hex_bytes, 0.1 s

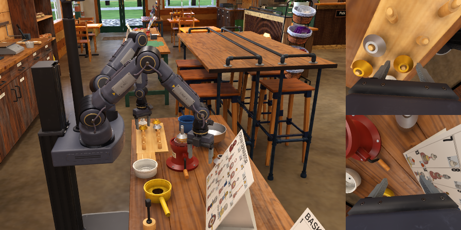R 112 719 1290, 1 100 0, 86 0 -51, 89. L -200 813 1880, 0 100 0, -80 0 -60, 72. Base. Camera 1602, -1 37 93, 100 2 0

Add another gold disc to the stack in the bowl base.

8008008008008008003177FE80482080D7F680086F800800800
